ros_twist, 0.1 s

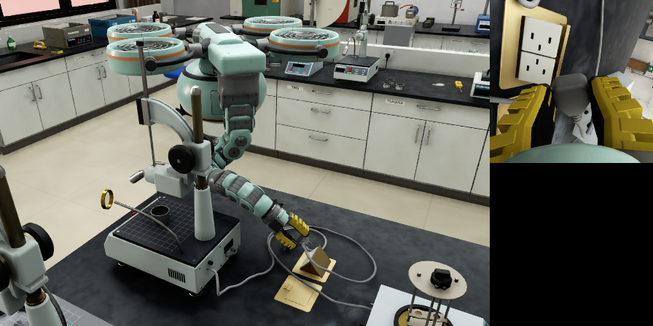R 560 95 106, 46 66 -60, 8 64 76, 30. Camera 1485 -333 879, -86 24 -46, 28 96 -1

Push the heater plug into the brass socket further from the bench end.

twist: {linear: {x: -0.034, y: -0.028, z: -0.040}, angular: {x: 0.24, y: 0.26, z: -0.72}}
gripper: {position: 0.021}
